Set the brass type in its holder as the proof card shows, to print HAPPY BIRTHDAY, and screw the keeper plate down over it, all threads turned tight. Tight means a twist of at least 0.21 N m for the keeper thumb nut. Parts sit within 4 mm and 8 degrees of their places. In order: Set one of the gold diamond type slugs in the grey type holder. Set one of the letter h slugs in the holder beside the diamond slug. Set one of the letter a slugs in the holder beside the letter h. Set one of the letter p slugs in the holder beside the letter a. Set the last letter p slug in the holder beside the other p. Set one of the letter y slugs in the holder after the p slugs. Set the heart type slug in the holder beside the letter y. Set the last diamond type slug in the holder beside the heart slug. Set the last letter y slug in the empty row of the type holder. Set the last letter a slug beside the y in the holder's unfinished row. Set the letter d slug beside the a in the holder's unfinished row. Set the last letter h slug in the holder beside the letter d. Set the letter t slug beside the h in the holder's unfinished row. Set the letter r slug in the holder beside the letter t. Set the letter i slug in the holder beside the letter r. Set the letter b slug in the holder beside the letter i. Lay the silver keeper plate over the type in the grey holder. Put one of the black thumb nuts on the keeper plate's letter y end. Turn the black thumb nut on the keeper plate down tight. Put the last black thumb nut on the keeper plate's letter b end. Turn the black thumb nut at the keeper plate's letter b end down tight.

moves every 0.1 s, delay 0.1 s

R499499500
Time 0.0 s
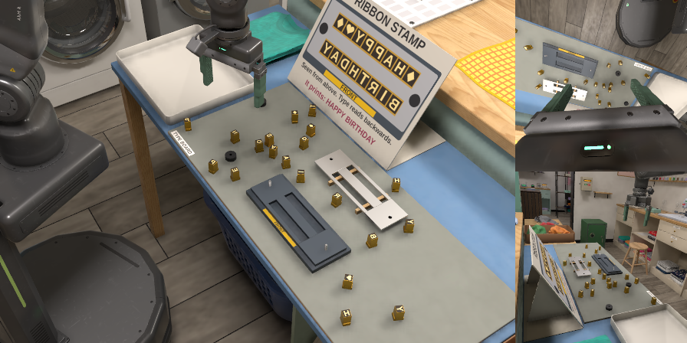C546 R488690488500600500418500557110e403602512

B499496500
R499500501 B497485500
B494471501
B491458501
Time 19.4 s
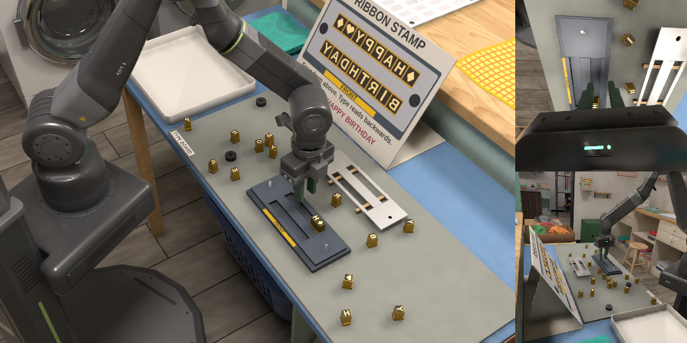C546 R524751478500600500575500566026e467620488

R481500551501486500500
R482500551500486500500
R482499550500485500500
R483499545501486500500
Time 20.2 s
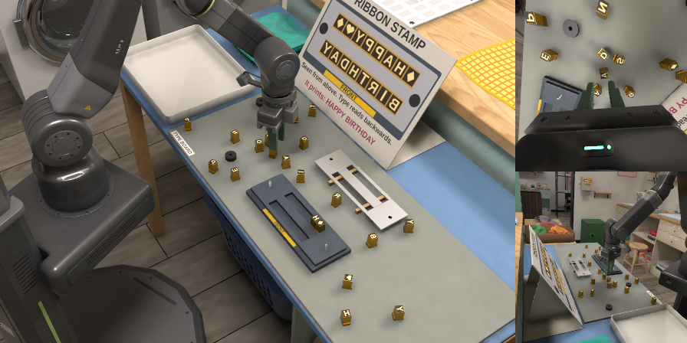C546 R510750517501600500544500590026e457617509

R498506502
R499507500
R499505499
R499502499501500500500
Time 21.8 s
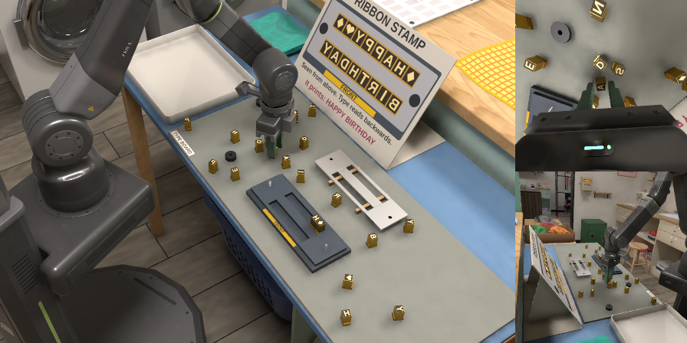C546 R510759519500600500544500590026e462621512

hold
hold
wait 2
R498493499
R498486499500499500500
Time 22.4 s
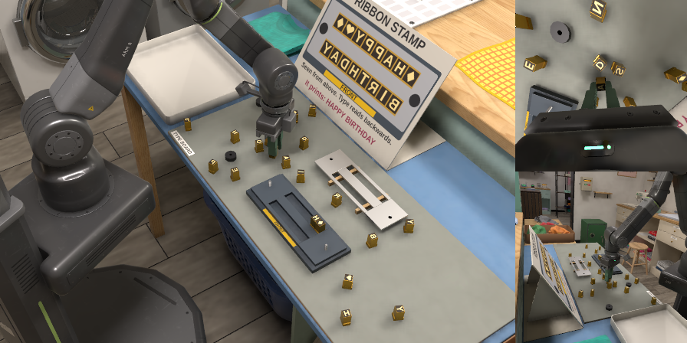C546 R510759519500600500544500590015e462621512

R499474499500498500500
R500467497500496500500
R502473492500489500500
R504485486500481500500
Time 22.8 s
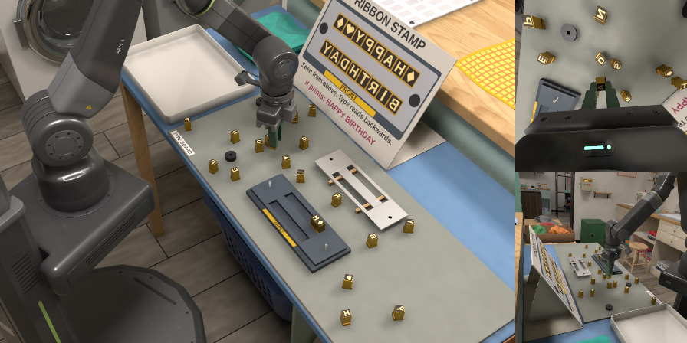C546 R510750518500600500541500591015e456616509

R506494480500473500500
R506498476500466500500
R507499474499463500500
R508499474499463499500
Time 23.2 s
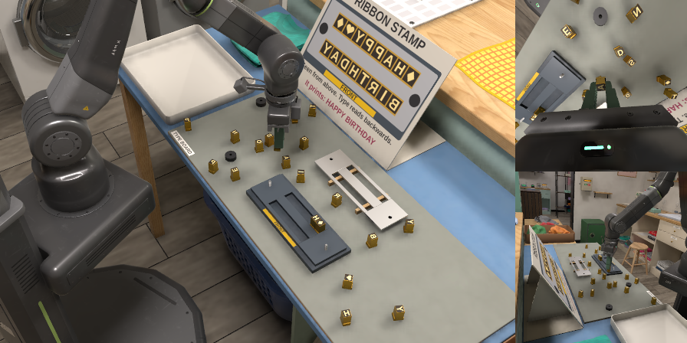C546 R513746510500600501504499600015e455614504

R508500474500463499500
R507500474500462500500
R507499474500462500500
R507499474500462500500
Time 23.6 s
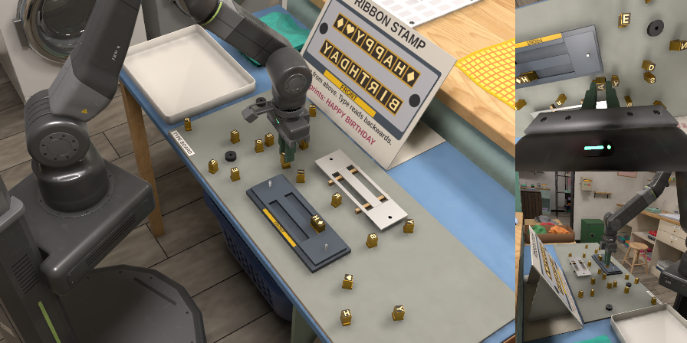C546 R516746499500600501450499587015e458615498

R507499474499462500500
R507499474499462500500
R507499474500462500500
R508499473500462499500
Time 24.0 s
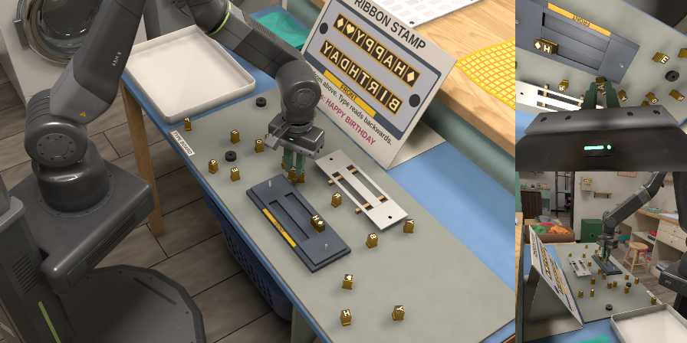C546 R520746488499600500411499546015e461616493

R508499474500462499500
R507499474500463500500
R507499475500464500500
R507499476500465500500
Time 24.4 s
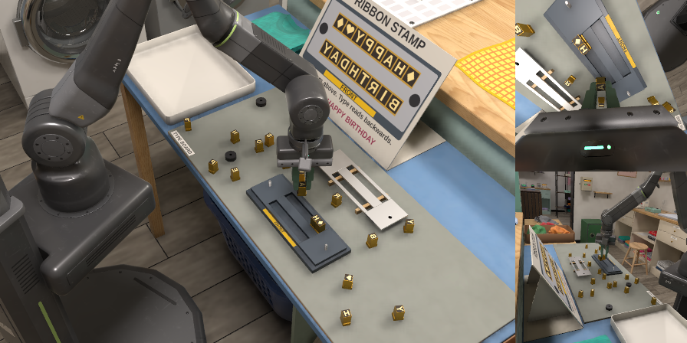C546 R524746476500600500400500491015e464617487

R505499481499472500500
R504499486499480499500
R501500492500488499500
R500502497500495500500
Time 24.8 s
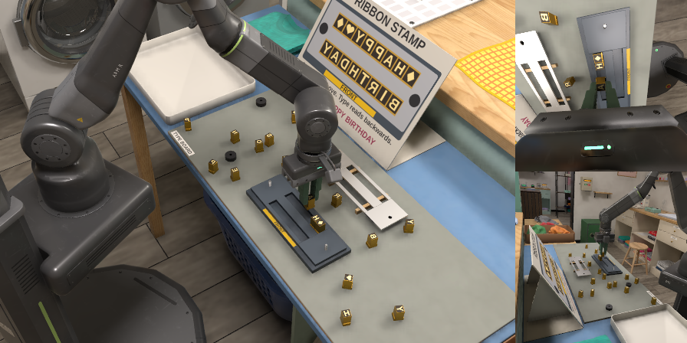C546 R527746468500600500413500451015e466619483

R499508500
R499513501
R499512500
R499508500
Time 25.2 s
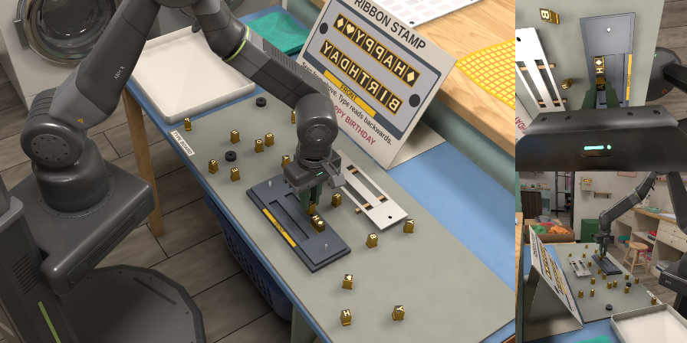C546 R527749467500600500415499447015e468621482

R499504500
hold
hold
hold
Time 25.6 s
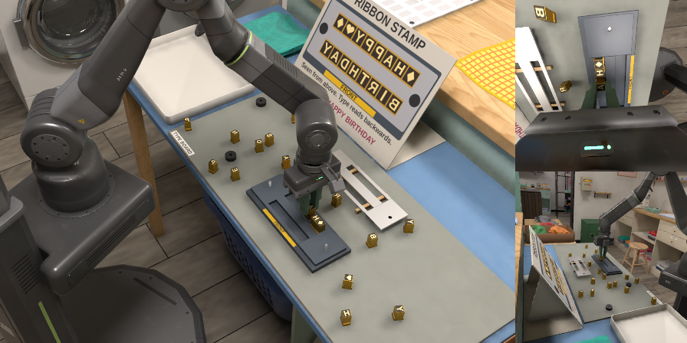C546 R527752467500600500415500447015e470622482

R500501499
R500503498
R500505498
R500506499
R500505499
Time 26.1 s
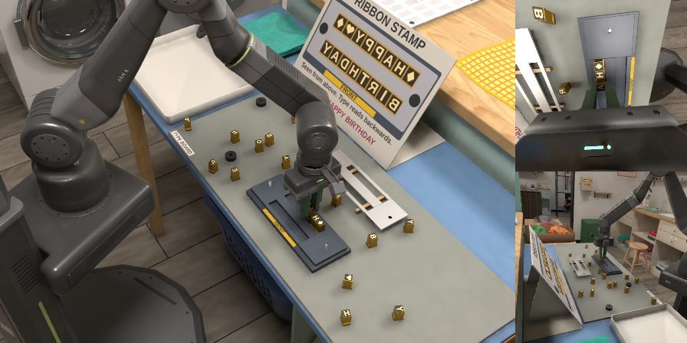C546 R527753466500600500415500447015e471623482

R500504499
R499502499
R499501499
hold
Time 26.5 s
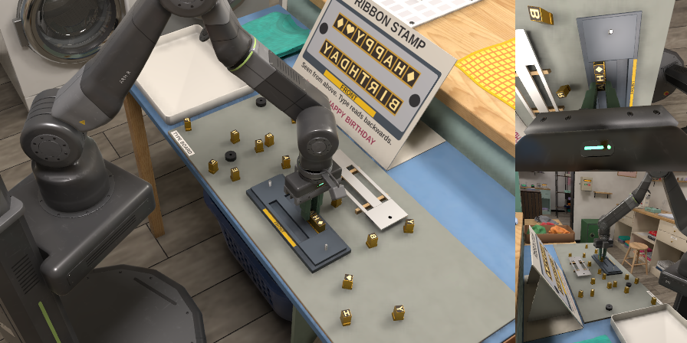C546 R528756466500600500415500447015e472624482

hold
hold
hold
R499499500500500500511
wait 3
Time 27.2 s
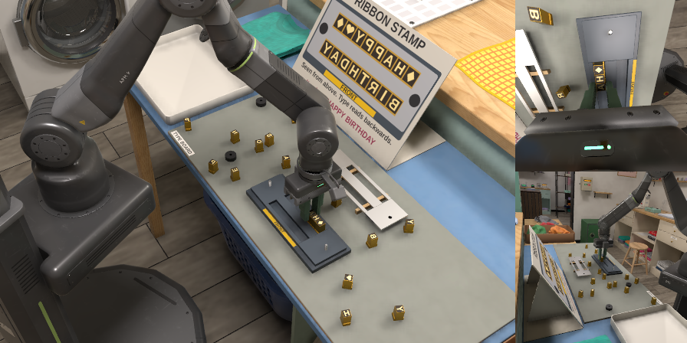C546 R528756466500600500415500447026e473624482

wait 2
R499498500
R499495500
R499491501
R499487501
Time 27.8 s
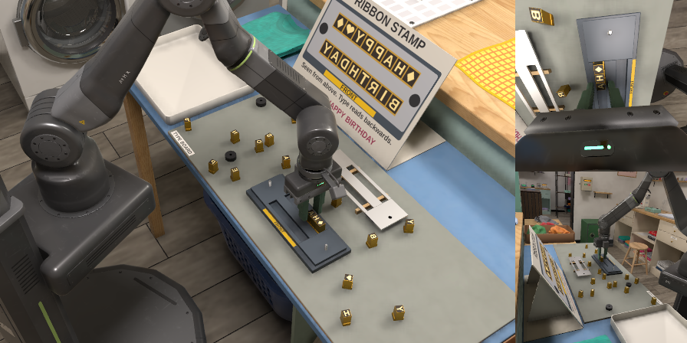C546 R528754466499600500415500447026e472624482

R494488504500498500500
R485493510500497500500
R474497519500495500500
R463499529500493500500
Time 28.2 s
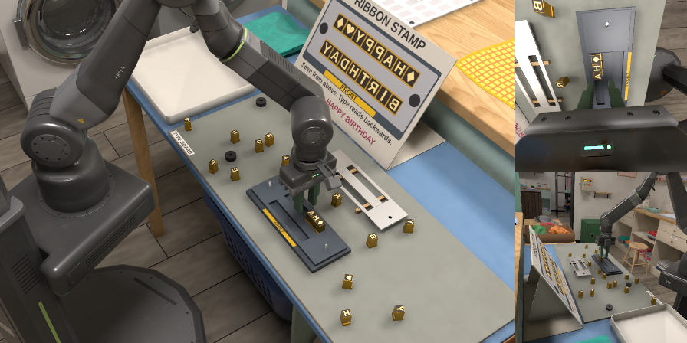C546 R523751469500600500417500445026e468620483

R455499535500491500500
R451499537500490500500
R450499537500490500500
R450499538501490500500
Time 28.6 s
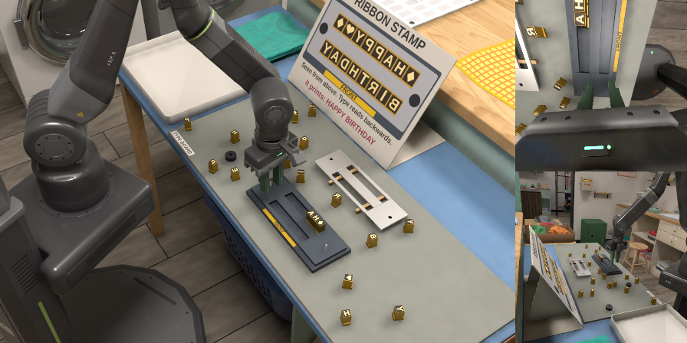C546 R504750484500600499425499434026e458614490

R450500538501490500500
R450500538500490500500
R454499535500491500500
R461499530501492501500
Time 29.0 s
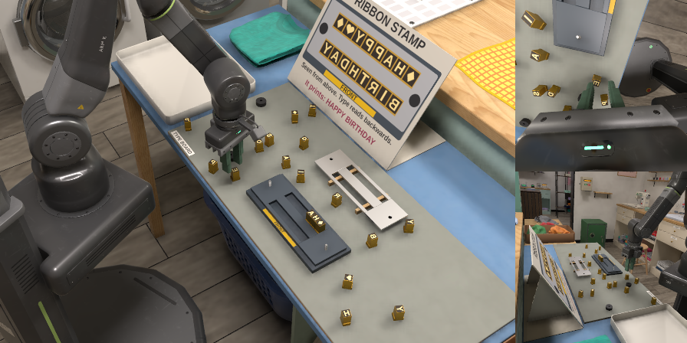C546 R483750500501600499436500423026e446608500

R472500521501494501500
R484501512
R493503505
R498506502
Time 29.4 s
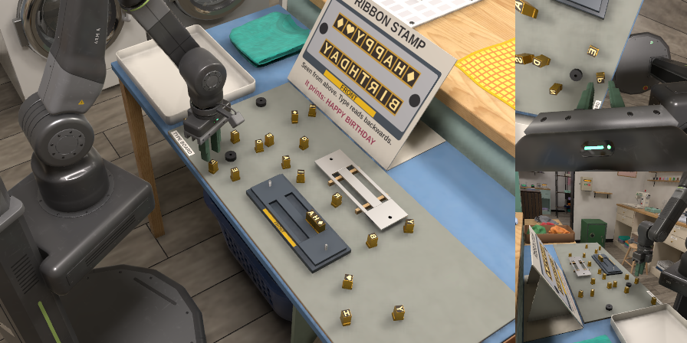C546 R472751507500600500441500419026e438606505

R500507501
R500505500
R500502500
hold
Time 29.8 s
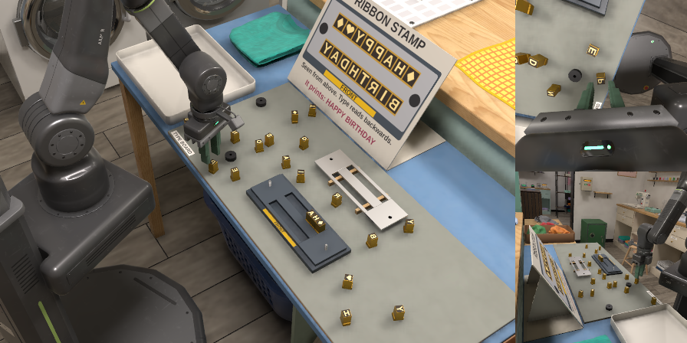C546 R472753508500600500441500419026e441608507

hold
R499500500
hold
R499503500
R500507500
R500511499
R500512500
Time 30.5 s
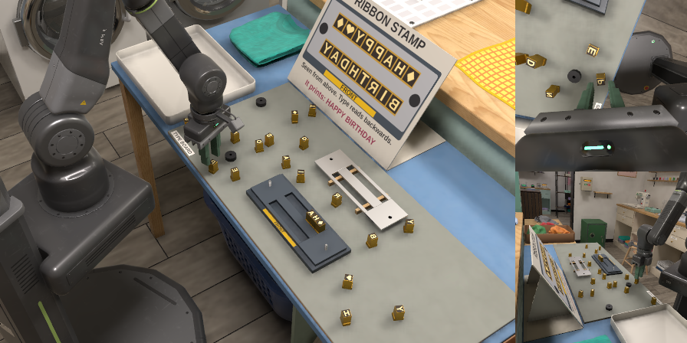C546 R472755508500600500441500419026e442609508

R499509500500500500474
R499505500
hold
hold
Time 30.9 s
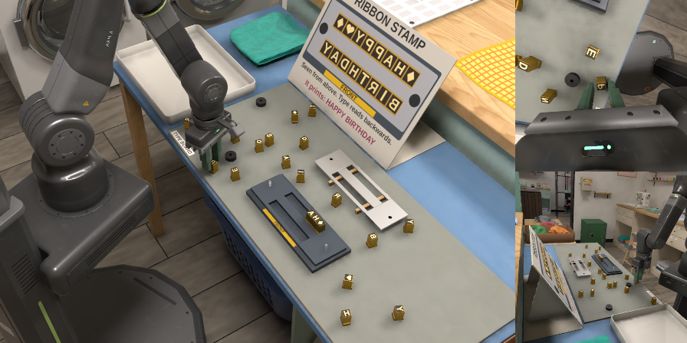C546 R473759508500600500441500419026e447612510

hold
hold
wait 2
R499493500
R500486500
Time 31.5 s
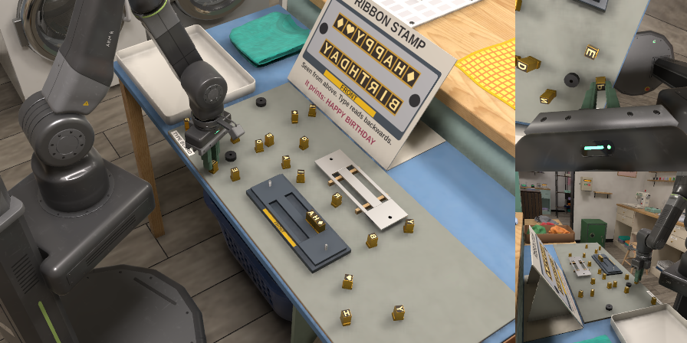C546 R472759508500600500441500419015e447612511

R501475498
R504468496500501500500
R513474490500503500500
R523486482500505500500
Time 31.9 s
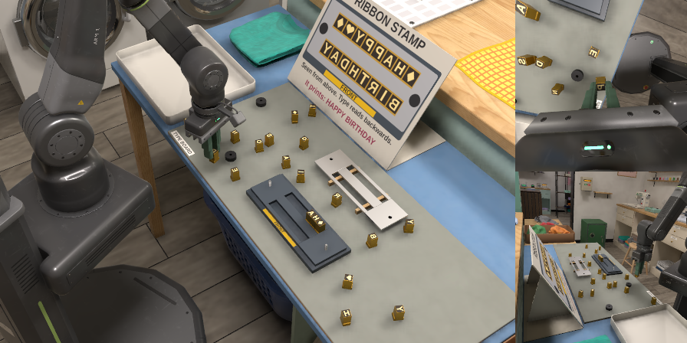C546 R474748507500600500440500420015e437606504

R535494475500507500500
R542498469499509500500
R546500466499510500500
R546500466499510499500
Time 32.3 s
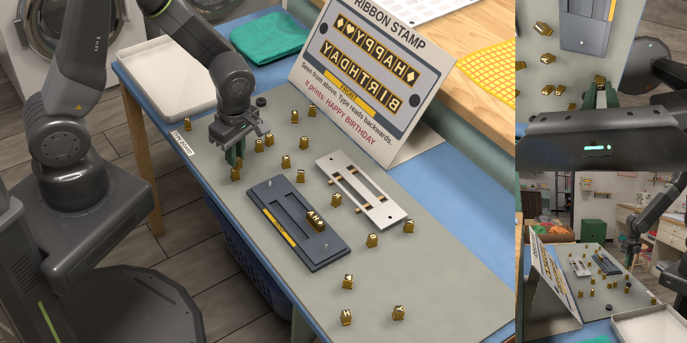C546 R490746495499600500431500427015e442606497

R546500466499510499500
R546500466500510499500
R546500467500510500500
R543499469499509500500
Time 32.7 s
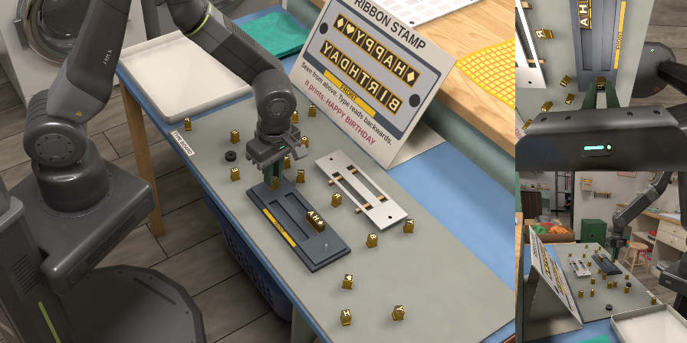C546 R510746481500600501421500439015e455612490

R534499475499507499500
R523499482500505499500
R512500490500503499500
R505502496
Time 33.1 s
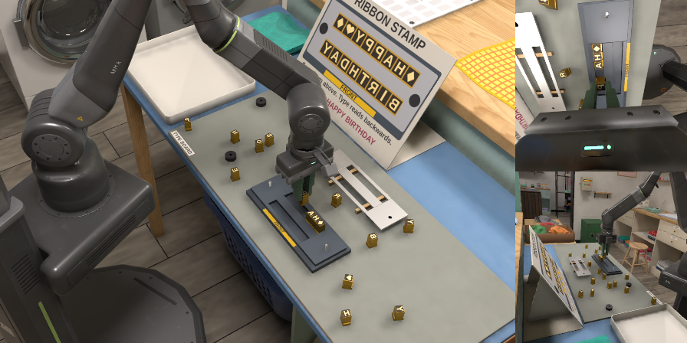C546 R524746471500600501416500446015e464617484

R501508500
R499513500
R499513500
R499508500
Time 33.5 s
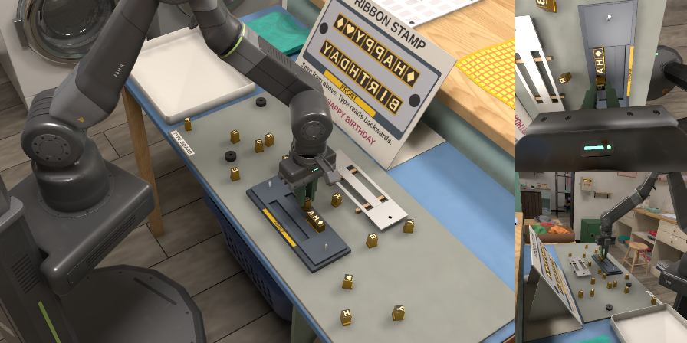C546 R525750470500600500415500447015e467619484

R499503500
hold
hold
R499502499
R500504499
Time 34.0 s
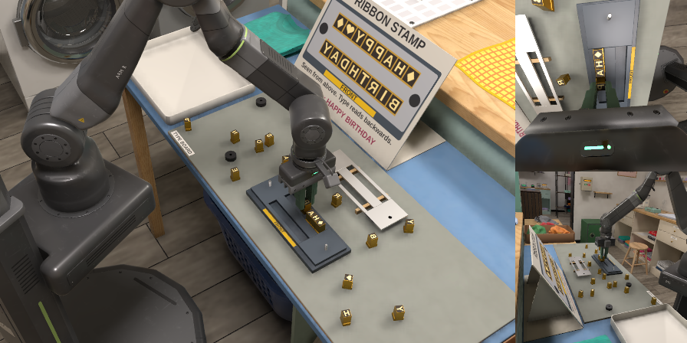C546 R525752470500600500415500447015e468621484

R500506499
R500506499
R500505499
R500503499
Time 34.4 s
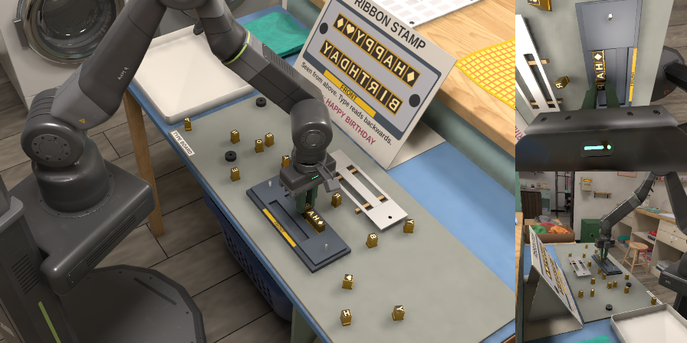C546 R525754470500600500415500447015e470622484

hold
R499501499
hold
hold
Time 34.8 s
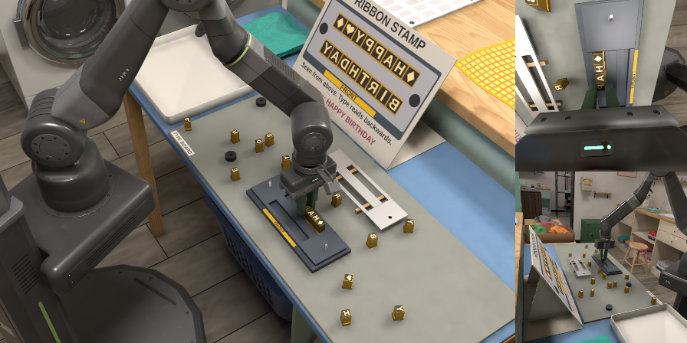C546 R526756469500600500415500447015e471623483

hold
R499500500500501500511
hold
hold
hold
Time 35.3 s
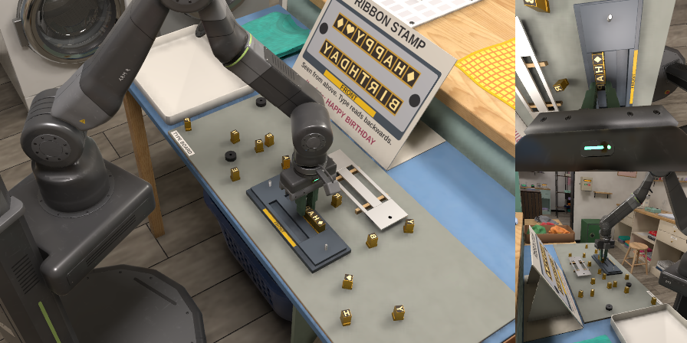C546 R525756469500600500415500447016e471623483

hold
hold
R499497500
R499495500
R499491501
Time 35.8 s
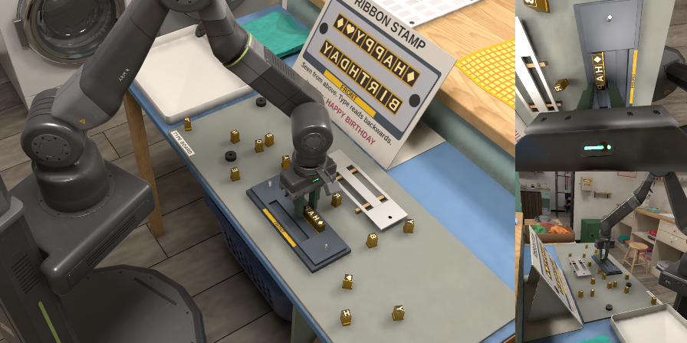C546 R525755469500600500415500447026e471623483

R499487501
R495487505500503500500
R488492511500508500500
R479497521500515500500
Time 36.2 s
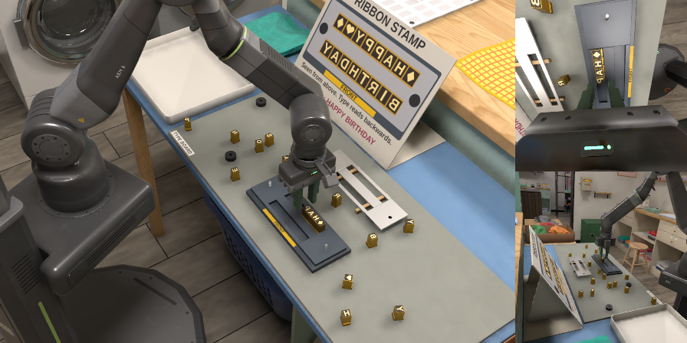C546 R524751471500600500413500450026e468620484

R470499532500522500500
R464499539500527500500
R460499541500530500500
R459499542500531500500
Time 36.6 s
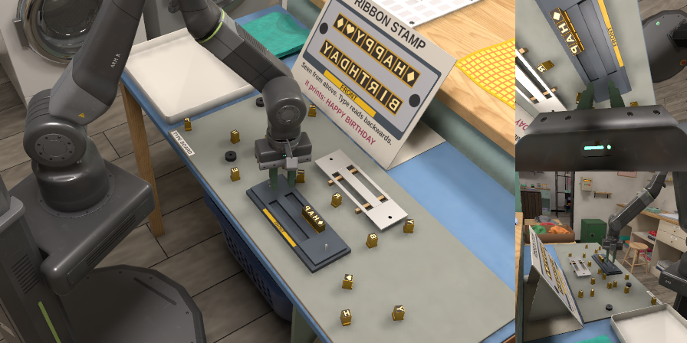C546 R511751485500600500402500483026e461616491

R459500543500531500500
R459500543500531500500
R459499543501531500500
R459499543501531500500
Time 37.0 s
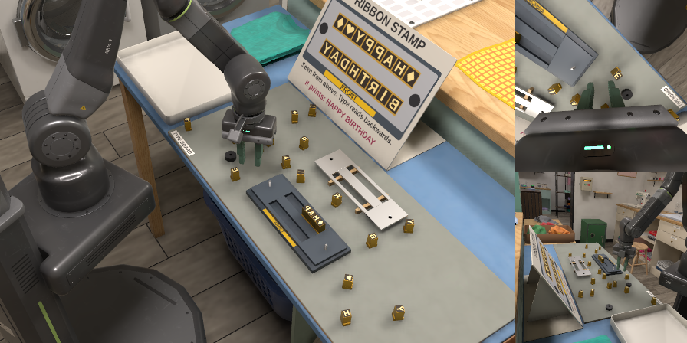C546 R493751503501600499404501529026e450611501

R459499542501531501500
R459500543501531501500
R460500543501531500500
R460500543501531500500
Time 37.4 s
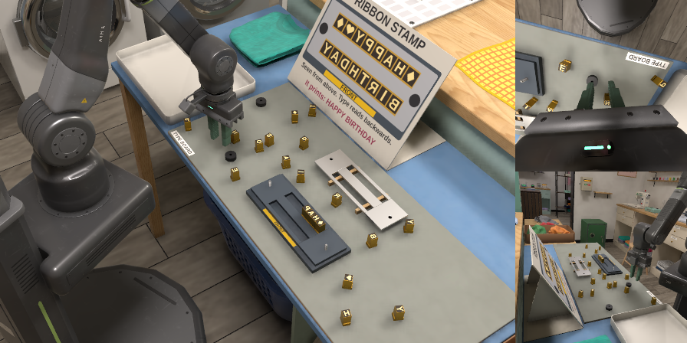C546 R476751522500600500427501569026e439608510

R460499542501531501500
R463499539501528501500
R468500534501524500500
R477500525501518500500
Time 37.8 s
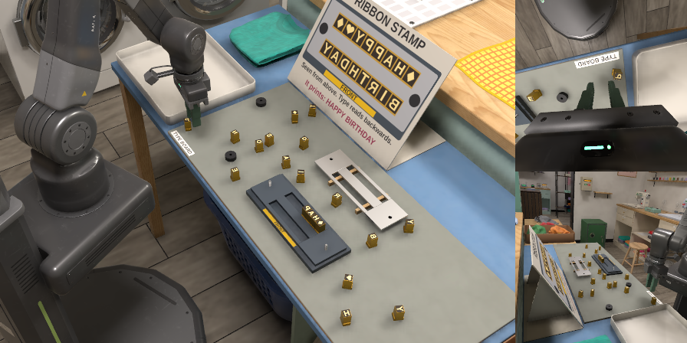C546 R459750539500600500463501593026e428607519

R488500514500510501500
R496502506500504501500
R499506502
R499507500
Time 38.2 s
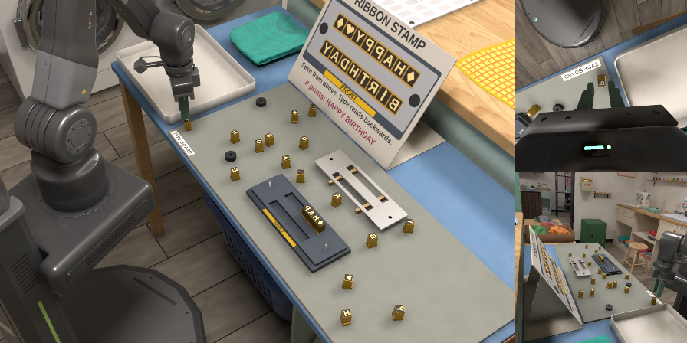C546 R454751544500600499476501597026e424608523

R499505500
R500503499
R500501499
hold
